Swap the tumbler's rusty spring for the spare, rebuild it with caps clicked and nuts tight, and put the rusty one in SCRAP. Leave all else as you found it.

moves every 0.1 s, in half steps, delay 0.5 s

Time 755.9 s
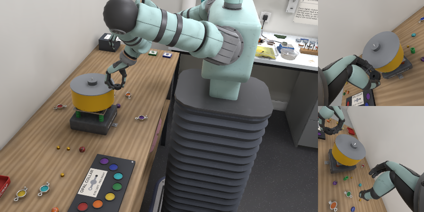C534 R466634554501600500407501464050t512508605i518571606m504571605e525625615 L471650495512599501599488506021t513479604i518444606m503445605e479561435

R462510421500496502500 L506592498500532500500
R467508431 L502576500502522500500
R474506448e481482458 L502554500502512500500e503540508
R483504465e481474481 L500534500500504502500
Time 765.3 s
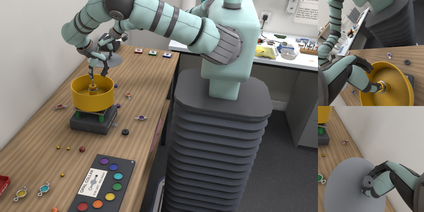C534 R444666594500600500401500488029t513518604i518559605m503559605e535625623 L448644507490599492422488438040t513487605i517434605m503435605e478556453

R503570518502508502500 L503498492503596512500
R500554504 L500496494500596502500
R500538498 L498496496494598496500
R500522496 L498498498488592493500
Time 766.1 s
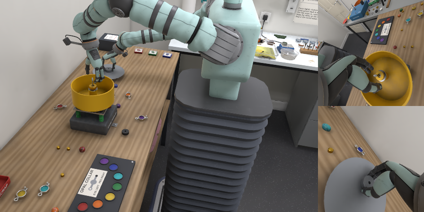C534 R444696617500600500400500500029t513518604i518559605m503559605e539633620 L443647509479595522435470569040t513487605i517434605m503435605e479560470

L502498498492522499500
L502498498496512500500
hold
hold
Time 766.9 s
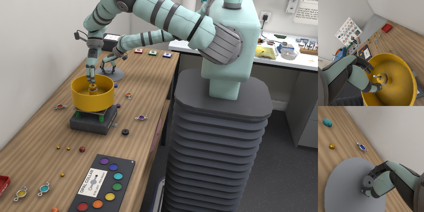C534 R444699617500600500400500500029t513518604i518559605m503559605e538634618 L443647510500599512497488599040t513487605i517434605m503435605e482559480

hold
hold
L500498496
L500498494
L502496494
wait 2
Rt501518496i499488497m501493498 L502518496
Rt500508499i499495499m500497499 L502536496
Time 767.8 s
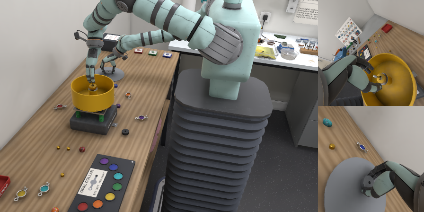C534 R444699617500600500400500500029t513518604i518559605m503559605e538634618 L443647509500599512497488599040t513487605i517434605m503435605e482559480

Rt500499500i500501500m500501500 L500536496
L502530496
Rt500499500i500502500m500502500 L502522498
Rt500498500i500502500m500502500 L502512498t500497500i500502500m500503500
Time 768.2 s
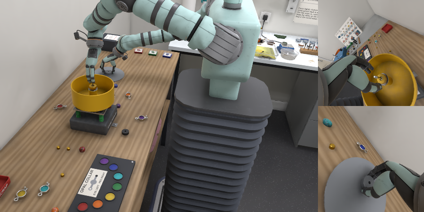C534 R444699617500600500400500500029t513518604i518559605m503559605e538634618 L443647509500599512497488599040t513487605i517434605m503435605e482559480

Rt500496500i500505500m500505500 L502504498t500495500i500504500m500505500
Rt500492500i500509500m500509500 Lt500495500i500504500
Rt500494500 Lt500495500i500504500m500505500
Lt500495500i500504500m500505500
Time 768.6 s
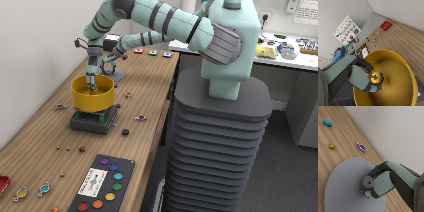C534 R444699617500600500400500500033t513515604i518561606m503560605e538634618 L443656509500599512497488599040t513487605i517434605m503435605e480565480

Lt500496500i500504500m500505500
Lt500495500i500504500m500505500
Lt500500499i500504501m501500500
Lt500499499i500499500m500501499
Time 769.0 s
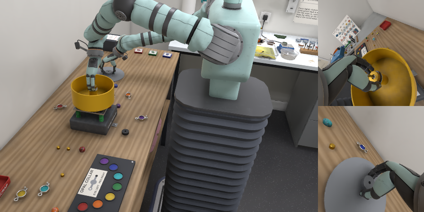C534 R444699617500600500400500500045t513510605i518568606m503568605e538634618 L443657509500599512497488599032t513483605i517438605m503439605e480566481

Lt501488497i500505498m500504498
Lt502479494i500511496m500508497
hold
R502492496
R502478496
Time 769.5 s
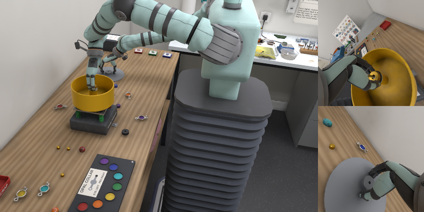C534 R444699617500600500400500500050t513508605i518571606m503570605e538634618 L443657509500599512497488599025t513481605i517442606m503443606e480566481

R502462498
R502458498
R502464498
R502474496
R502482496
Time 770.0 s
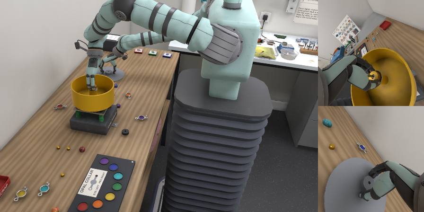C534 R444699617500600500400500501050t513508605i518571606m503570605e538634618 L443657509500599512497488599022t513478604i518444604m503443605e480566481

R502488498
L504496496500498500500
L504496496500480500500
L504496496500460500500t501480494i499510497m501508498
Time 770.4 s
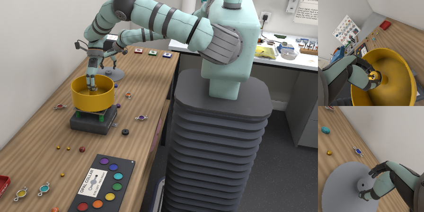C534 R444691617500600500400500501050t513508605i518571606m503570605e540632621 L443657509500599512497488599021t513478604i518444604m503443605e480566481

L504496496500452500500t501478493i499512497e492532495
L504498496500450502500t501482495i499509498
L504498496500450502500
L504498496502452500500
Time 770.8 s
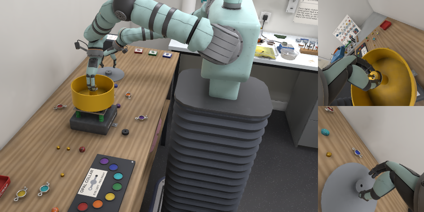C534 R444690617500600500400500501050t513508605i518571606m503570605e540631622 L443657509500599512495488599022t513478604i518444604m503444605e480566481

L504498496502452500500t501479493i499511497m500508497
L504498498500452500500t501481494i499509497m500507497
L504498498500452500500t501480493i499509497
L504498498500456500500t501481494
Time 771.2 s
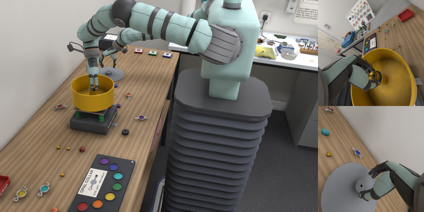C534 R444690617500600500400500500050t513508605i518571606m503570605e540631622 L443657509495599510459488591021t513478604i518444605m504444605e479571480

L502498498500472500500t501479493i500511497m500508497
Lt502477492i500513496m501509497
Lt502475490i499514495m501510496
Lt501481494i499510497m501508497
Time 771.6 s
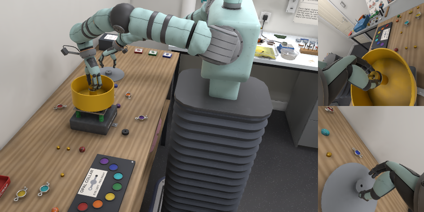C534 R444690617500600500400500500050t513508605i518571606m503570605e540631622 L443657509491599508429488569021t513478604i517444605m503444605e478576479

Lt501482495i499509498
Lt501480493i500511496m500509497
R500496496 Lt502477492i499513496
R500496494 Lt502479493i499512496
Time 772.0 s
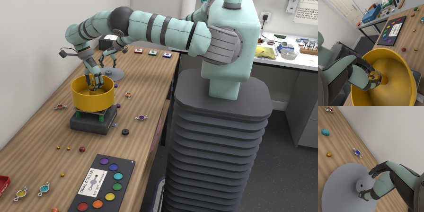C534 R444690617500600500400500500050t513508605i518571606m503570605e540631622 L443657509490599506418489556021t513477604i518444605m504443605e477578478

Lt501482495i499509498m500508498
Lt501480493i500511497m501509497
Lt502477492i500513496
Lt502475491i499515495m501511496
Lt501483495i499509497m500508497
Lt500485496i499508498m500507498
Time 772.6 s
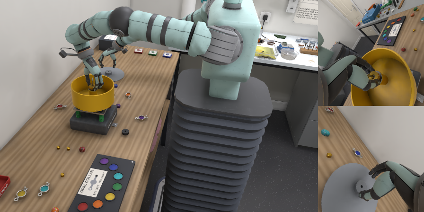C534 R444690616500600500400500500050t513508605i518571606m503570605e540631622 L443657509490599506418489556021t513477604i517444605m503443605e477578478

L504498496502498500500t501484495e503494510
L504498498502466502500t501482494i499509497m501508497e497504492
L504498500500422502500t501484496i499507498m501506498
L504498498500396500500t500483495i499509497m500507497
L502498498500390500500t500486496i500507498m500506498
L502498498502390500500t500484495i500508498m500507498
L502498500502388500500
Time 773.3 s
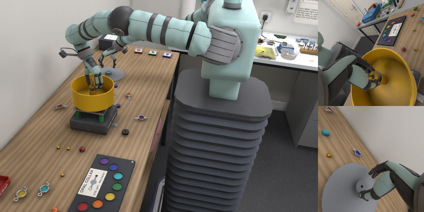C534 R444690616500600500400500500050t513508605i518571606m503570605e540631622 L443657509491599507418488556021t513478604i518444605m503444605e478577479

L500498500500388500500e500474424
L500498500500390500500
L500498500500390500500t500485496
L500498500502390502500
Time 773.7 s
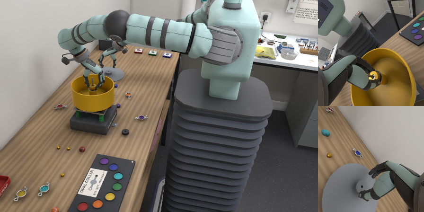C534 R444690616500600500400500500050t513508605i518571606m503570605e540631622 L444657509488599498401488490022t513478604i518444605m503443605e475578468

L498498500502390502500
L500498500500390500500
L498498498500416500500
L498498498500454500500
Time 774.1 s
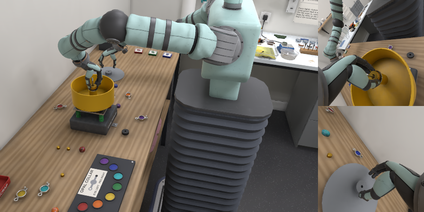C534 R444690616500600500400500500050t513508605i518571606m503570605e540631622 L444657509493599489443487419021t513478604i518443605m503443605e474573451

L500498498500478500500
L500498496500484500500
L500498496500484500500t501488497i499505499m501506498
L500498496500482502500
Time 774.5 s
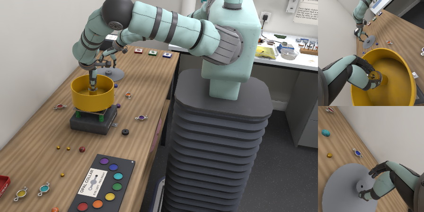C534 R444690616500600500400500500050t513508605i518571606m503570605e540631622 L444657509503599488523488403021t512478604i518444605m503443605e477559450

L502498498500482500500t501486496i499506498
L502498498500482500500t501485496i499508498m500507498
L500498496500482500500t501488497i499506499m500506498
L500496498500484500500t501489497i499504499
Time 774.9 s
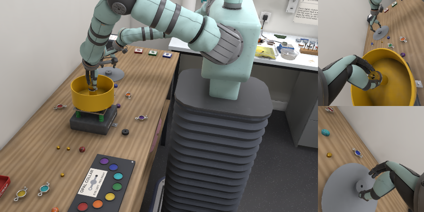C534 R444690616500600500400500500050t513508605i518571606m503570605e540631622 L444657510506599490547488412022t512478604i518444605m503443605e479554457

L502498498500484500500i500505498e503498514
L502498498500482500500e501500508
L500496498500470500500i500505499e503498514
L500496498500434500500e511490535
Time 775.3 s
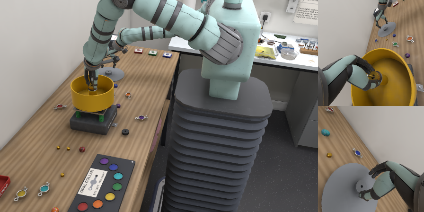C534 R444690616500600500400500500050t513508605i518571606m503570605e540631622 L444657510507599491558488420022t513478604i518444605m504443605e481551462

L500496496500402500500m500505498e514494551
L498496496500390500500t501487497e505506534
L500498496500388500500t501492498i499504499m500504499e489526507
L502498494500388500500t500498500i500501500m500501500e479544492
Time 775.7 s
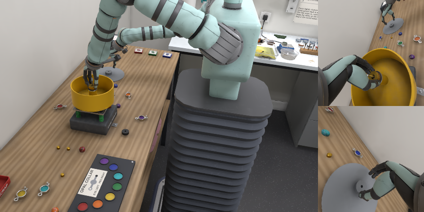C534 R444690616500600500400500500050t513508605i518571606m503570605e540631622 L443657510508599492568488428022t513478604i518444604m503443605e482550464

L502498494500404498500t500501500i500499500m501500500e480546499
L504498496500446498500t500502500i500499500m500499500
L504498498500498500500t500502500i500498500m500498500
L504498498500556502500t500502500i500497500m500498500e494498469
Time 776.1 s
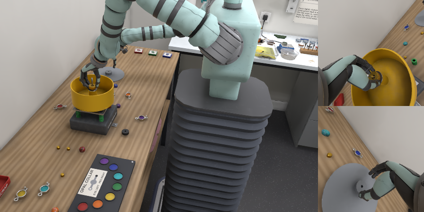C534 R444690617500600500400500500050t513508605i518571606m503570605e540631622 L443656510512599498598488484022t513479604i518444605m503443605e483549471

L504496498500596500500t500505500i500494500m500494500
L502496498500610500500i500495500
L502498498502612500500m500497500e489512427
L502500498502614498500
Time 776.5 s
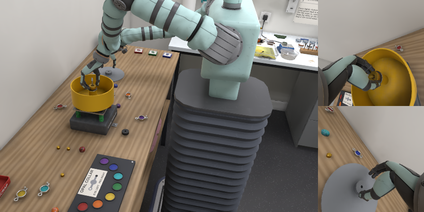C534 R444690616500600500400500500050t513508605i518571606m503570605e540631622 L443657509511599506587487547026t513480605i518442605m504442606e480555471

L504498498502602498500e505488492
L504496500502566500500
L502494502502534502500
L502496500502522502500
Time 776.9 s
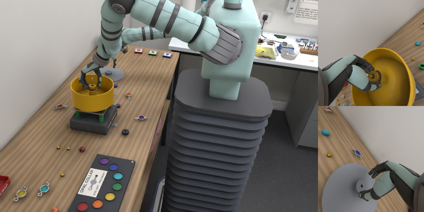C534 R444690617500600500400500500050t513508605i518571606m503570605e540631622 L443656510512599498599488489035t513484605i518437605m503437606e478556459

L500496498502520502500e511486547
L504498496500520500500e506494533
L506498496498520498500e499504512
L502500494498520498500
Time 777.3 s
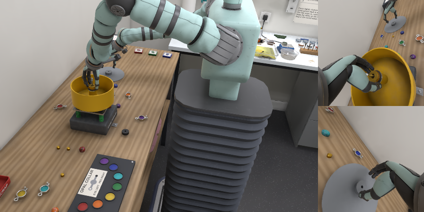C534 R444690616500600500400500500050t513508605i518571606m503570605e540631622 L444657509509599491568487427037t513485605i518436605m503436606e479554456

L502498496500520500500
L502496498500520500500
L502496498500520500500
L502498498502532502500
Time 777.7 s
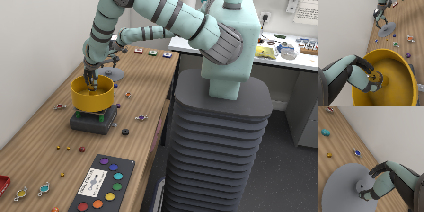C534 R444690617500600500400500500050t513508605i518571606m503570605e540631622 L443656510506599490555489417037t513485605i518436605m503436606e481550462

L504498500502568500500e485532485
L504496500500598500500e478552472
L502498494500610500500e475572464
L503500490500612500500e475580484
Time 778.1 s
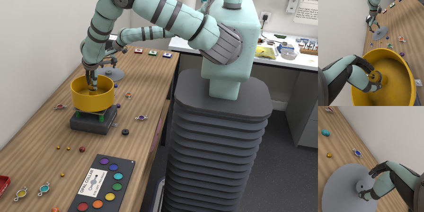C534 R444690616500600500400500500050t513508605i518571606m503570605e540631622 L444657509506599489541487410037t513485605i518436605m503436606e480551462

Re494500498 L501498490500610500500e485570515
L502498494498612500500e494558548
L506498496498612500500
L506496498500612500500
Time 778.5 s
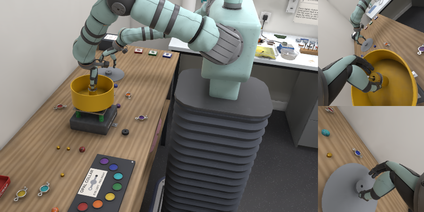C534 R444690617500600500400500500050t513508605i518571606m503570605e540631622 L444656510499599488494488401037t513485605i518436605m503436606e478557459

L504496498500612500500
L504498496498612500500e514526559
L502496496498612502500
L502496496500614502500t500495500i500503500m500505500
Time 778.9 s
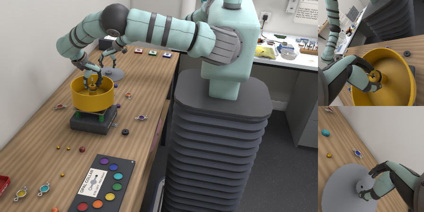C534 R444690616500600500400500500050t513508605i518571606m503570605e540631622 L443657509490599493421488440037t513485605i518436605m503436606e474572460

L502498496498614500500t500494500i500505500m500506500
L502496496498612500500t500494500m500506500
L500496498500612502500t500495500i500504500m500506499
L500496498500598500500t500498500i500504500m500506499
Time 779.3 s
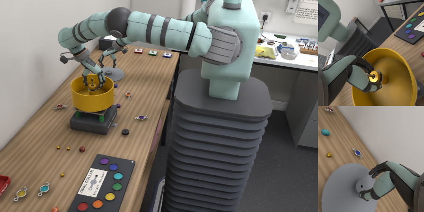C534 R444690617500600500400500500050t513508605i518571606m503570605e540631622 L443657509489599503403488521037t513485605i518436605m503436606e476578474

L502496496500554500500t500501500i500504500m500501500
L502498496500516500500t500495499i499502500m500501500
Lt501488497i499505499m500502499
Lt501482495i499508497m500505498
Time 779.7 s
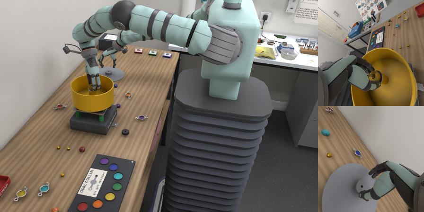C534 R444690616500600500400500500050t513508605i518571606m503570605e540631622 L443657509495599511453488588027t513480605i518440605m503441606e479572480

L502496498500484502500i500509497
L502496496500442502500t502483495i500510497m501506498
L504496496502404500500
L504496496502390500500
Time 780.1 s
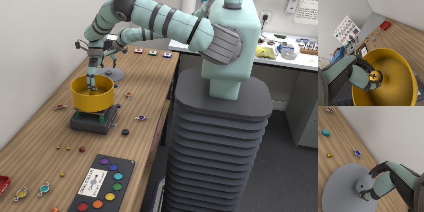C534 R444690616500600500400500500050t513508605i518571606m503570605e540631622 L443657509500599512498488599024t513480605i518442605m503444606e480567480

L504498496500386500500m500506498
L504498496500386500500
L504496496502388500500
L506496496502388500500
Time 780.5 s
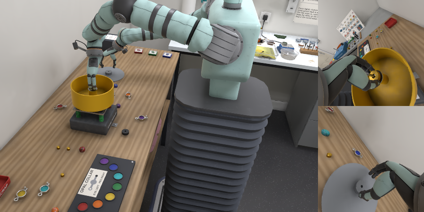C534 R444690617500600500400500500050t513508605i518571606m503570605e540631622 L443657509497599511478488597022t512478604i518443605m503444605e479569481

L506498496500388500500
L504496498500386500500
L504496498500386500500e494480423
L504498498502386500500
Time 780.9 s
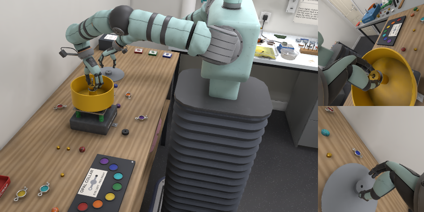C534 R444690617500600500400500500050t513508605i518571606m503570605e540631622 L443657509489599505413488547021t512478604i518443605m503445605e477578477

L502498498502386502500t504483495
L502496498502386500500
L502496500502388500500
L504496500500388500500
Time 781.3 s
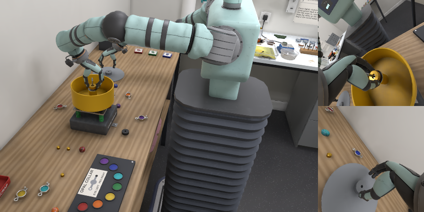C534 R444690616500600500400500500050t513508605i518571606m503570605e540631622 L443656509488599495407487465021t512478604i518443605m503445605e474577462

L504496500502398500500
L504496500502432502500
L504496500500466502500
L502496500500478500500
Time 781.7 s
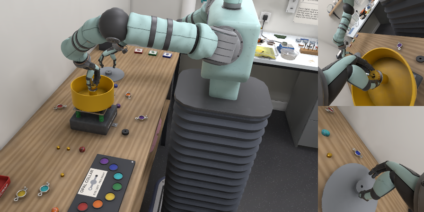C534 R444690616500600500400500500050t513508605i518571606m503570605e540631622 L443656509496599488467487406021t512478604i518443605m503445605e475570447

L502496500500480500500
L504496498500480500500
L504496498500480502500
L502496500498480502500
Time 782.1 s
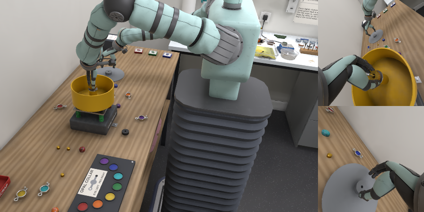C534 R444690616500600500400500500050t513508605i518571606m503570605e540631622 L443656509505599489536488408021t512478604i518443605m503445605e478556452

L502496500500480500500
L504496500500480500500
L502496500500480500500e505496516
L502496500500468500500e503498512
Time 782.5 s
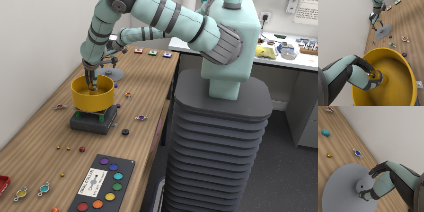C534 R444690616500600500400500500050t513508605i518571606m503570605e540631622 L443656509507599490551488415021t513478604i518443605m503445605e480552458

L500496500500432500500e510492533
L500496500498402500500e514492551
L500496500498388502500e507504539
L502496498498386500500t503489497i499506498m500503499e491524511
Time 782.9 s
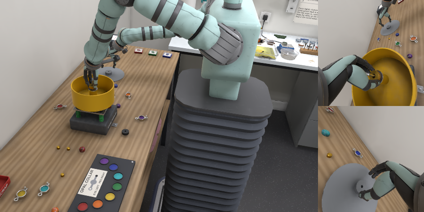C534 R444690616500600500400500500050t513508605i518571606m503570605e540631622 L443656509508599491564488424021t513478604i518443605m503445605e481550464

L502496496500386500500t501497500i500501500m500501500e480542497
L502498496500402500500t501501500i500499500m500499500e482544501
L504496496498446500500t501501500i500499500
L504496498498496500500t501501500i500498500m500498500
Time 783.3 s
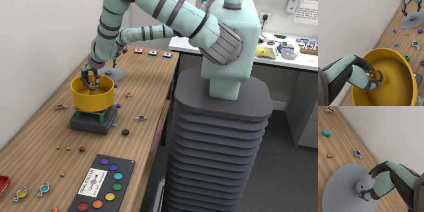C534 R444689616500600500400500500050t513508605i518571606m503570605e540631622 L443656509511599496592488462021t513478604i518443605m503445605e483548470

L502496500500554500500t501502500i500497500m500497500e494496469
L502498500502596500500t501506500i500494500m500492500
L504498496500610500500t500505499i500495500m501492499
L504498496500614500500t500503500i500498501e490512423
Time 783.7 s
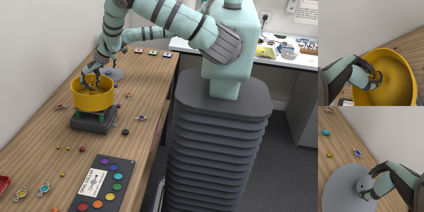C534 R444690616500600500400500500050t513508605i518571606m503570605e540631622 L443656509511599505590488541024t512480605i518443605m503444605e481555471

L504498498500614498500m500499500
L504498498500602498500e505488492
L502496500502566500500
L502496502502534500500i500500499e509482543
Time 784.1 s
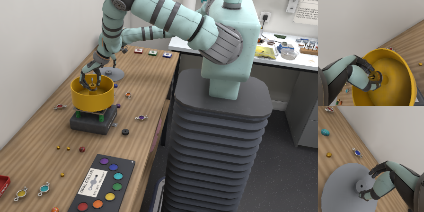C534 R444690617500600500400500500050t513508605i518571606m503570605e540631622 L443656510512599501599488511031t513483605i518439605m503440605e479554464

L502496500502522500500e516480557
L502496500502518502500e513486543
L504498498500520502500i500499500e503498512
L506500494498520498500
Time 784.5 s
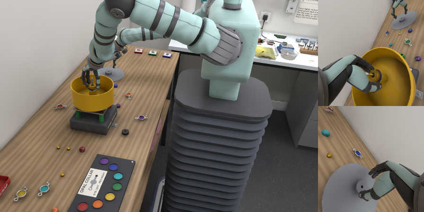C534 R444690616500600500400500500050t513508605i518571606m503570605e540631622 L444656509510599491574487434037t513486605i518436606m503435605e479554454

L503498492500520498500
L502498496500520500500e494510494
L502498498500520502500
L502496498500520502500
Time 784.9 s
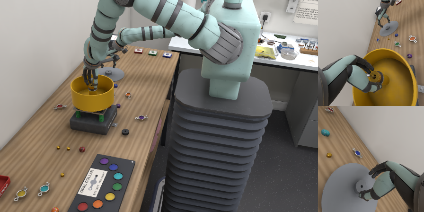C534 R444690617500600500400500500050t513508605i518571606m503570605e540631622 L443656510507599491558489420037t513486605i518437605m503436605e481550462

L502496498500526500500
L504498500502560500500
L504498500502594500500e478550476
L504498496500608500500e472570466
